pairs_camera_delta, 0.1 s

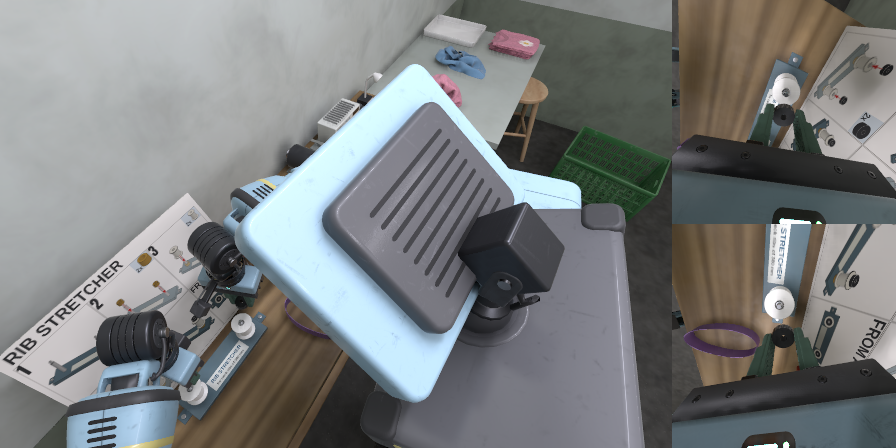R -206 166 756, -1 60 80, -99 -14 10, 28. L -289 288 661, 0 60 80, -94 -28 21, 28. Base. Camera 827, 0 -60 -80

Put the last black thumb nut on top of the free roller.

R: position x=-1 y=+9 z=+4 rotation rx=+0.0 ry=+1.1 rz=+1.5 grip=-28 | L: position x=+1 y=+5 z=+8 grip=-28 | base forward=+0 left=+0 turn_left=+0.0
